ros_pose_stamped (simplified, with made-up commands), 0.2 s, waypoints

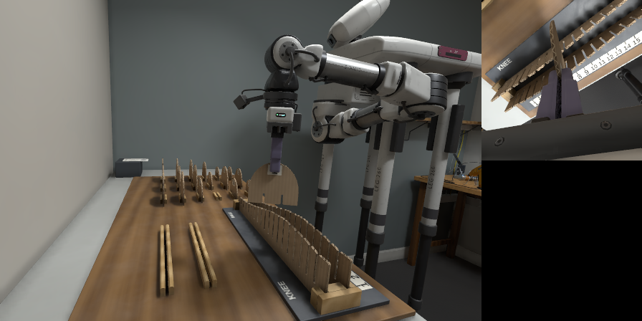R 613 320 197, 0 -1 -100, -38 -92 1, 3. Base. Camera 842 786 286, -31 -94 -16, -95 30 5
pose: {position: {x: 0.6126, y: 0.3201, z: 0.1972}, orientation: {x: 0.981, y: -0.196, z: 0.001, w: 0.006}}
gripper: {position: 0.0027}
base: {forward: 0.0000, left: 0.0000, turn_left: 0.000}

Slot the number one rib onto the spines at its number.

pose: {position: {x: 0.6039, y: 0.3878, z: 0.2052}, orientation: {x: 0.996, y: -0.092, z: 0.003, w: 0.001}}
gripper: {position: 0.0001}
base: {forward: 0.0000, left: -0.0001, turn_left: -0.001}
